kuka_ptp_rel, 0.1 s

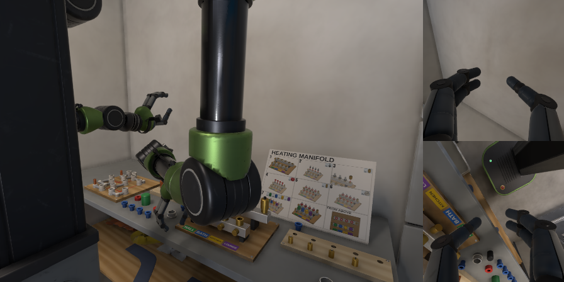R joints -67 -6 98 -37 -91 -92, 269 67 104, -5 3 -100, -92 39 5, 41, tips 0 -30 145, 12 29 146, -12 29 146. L joints 0 -50 142 1 -15 -1, 391 217 481, 88 0 47, 47 0 -88, 44, tips 0 31 145, 12 -30 147, -12 -30 147. Torso joints 840. Base. Camera -200 -406 481, 81 56 -17, 57 -82 0

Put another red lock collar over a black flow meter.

R: GRIP(41.4)
L: PTP_REL {A1 -0.36, A2 0.00, A3 0.00, A4 -1.40, A5 0.05, A6 1.43}
L: GRIP(44.5)
SET_base({forward 6.4, left 14.4, turn_left 0.00})
